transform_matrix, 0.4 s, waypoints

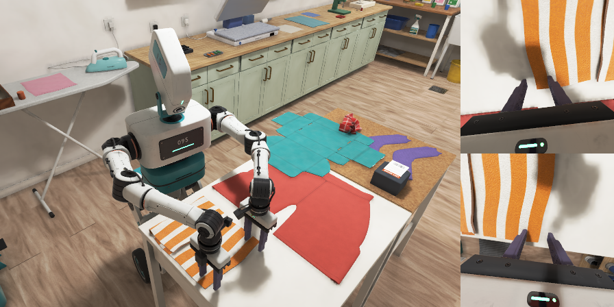R 620 -186 174, 0 0 -100, 99 14 0, 55. L 591 25 173, 0 0 -100, -99 -14 0, 55. Base. Camera 1115 -512 1099, -64 50 -59, 60 80 3
right matrix: -0.144 0.990 -0.004 0.620 0.990 0.144 -0.002 -0.186 -0.001 -0.005 -1.000 0.174; gripper: 0.055
left matrix: 0.138 -0.990 -0.005 0.591 -0.990 -0.138 0.000 0.025 0.000 0.005 -1.000 0.173; gripper: 0.055
base: 0.000 0.000 0.000

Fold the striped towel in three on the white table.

right matrix: -0.135 0.991 -0.003 0.621 0.991 0.135 -0.002 -0.186 -0.001 -0.003 -1.000 0.167
left matrix: 0.138 -0.990 -0.003 0.591 -0.990 -0.138 0.000 0.025 0.000 0.003 -1.000 0.166
